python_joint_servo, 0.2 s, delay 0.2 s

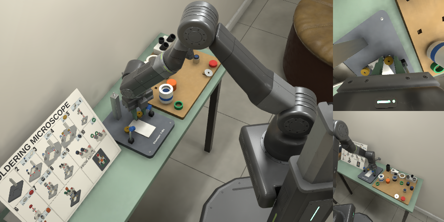R joints -70 56 80 -1 44 41, 312 491 27, 1 0 -100, 48 -87 0, 30. Torso joints 417. Base. Camera -687 505 1236, 63 -8 -77, -13 -99 -1
arm.servo_j([-1.217, 0.978, 1.390, -0.009, 0.769, 0.717])
arm.gripper.move(0.030)
torso.move(0.417)
base.move(0.000, 0.000, 0.000)

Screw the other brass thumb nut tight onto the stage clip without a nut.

arm.servo_j([-1.215, 0.979, 1.389, -0.002, 0.766, -0.199])
